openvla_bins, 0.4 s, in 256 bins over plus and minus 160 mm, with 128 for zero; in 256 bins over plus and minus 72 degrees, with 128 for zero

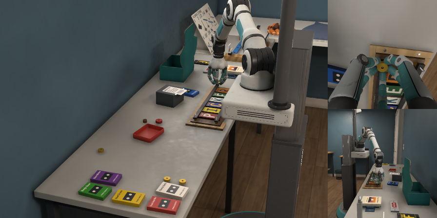R 305 -155 2776, 1 91 42, 40 38 -83, 25, tips 0 -20 147, 19 -7 147, 12 16 147, -11 17 147, -19 -6 147. Base. Camera 1078, -1 -91 -42

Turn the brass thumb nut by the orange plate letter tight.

128 128 128 128 120 124 55 128 123 128 133 126 128 131 132 128 125 131 128 123 126 128 128 128 128
